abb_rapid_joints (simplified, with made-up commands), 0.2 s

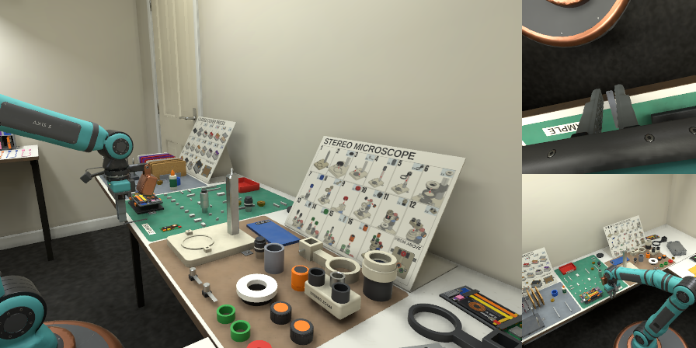R joints 30 -25 138 0 68 13, 328 -155 805, 0 1 -100, 69 73 0, 18. Base. Camera -507 -795 1182, 94 22 -24, 23 -97 0
MoveAbsJ [30.4,-25.4,137.9,0.3,67.8,12.9], v10, fine, tool0;
g_MoveTo 17.6;
Set_base [0.0,0.0,0.0];

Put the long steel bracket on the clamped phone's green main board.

MoveAbsJ [30.4,-25.0,138.8,0.3,66.5,12.9], v50, fine, tool0;
Set_base [0.1,0.0,0.0];
